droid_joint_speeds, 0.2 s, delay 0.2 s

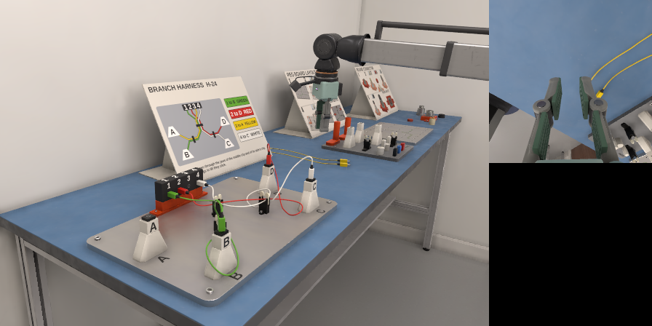R joints -2 94 174 179 -3 -92 134, 868 17 148, 3 -6 -100, 74 -67 6, 22. Torso joints 679. Base. Camera 391 1114 383, 54 -79 -29, -82 -57 2

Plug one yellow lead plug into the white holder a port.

[0.11, -0.20, 0.044, 0.044, -0.17, -0.32, 0.38, 0.77, 0.000, 0.000, 0.000, 0.00]
